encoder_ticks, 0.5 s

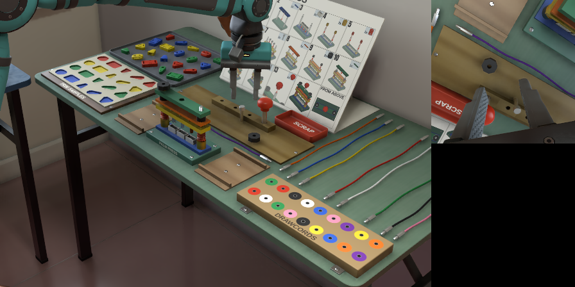R joints 3 15 92 0 72 -49, 797 -44 126, 0 0 -100, -72 70 0, 40. Base. Camera -114 -1031 811, 55 65 -52, 77 -64 1
2086,2220,3100,2046,2871,1488,40,0,0,2048

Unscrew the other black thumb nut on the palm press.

2009,2139,3176,2047,2873,2286,40,0,0,2048
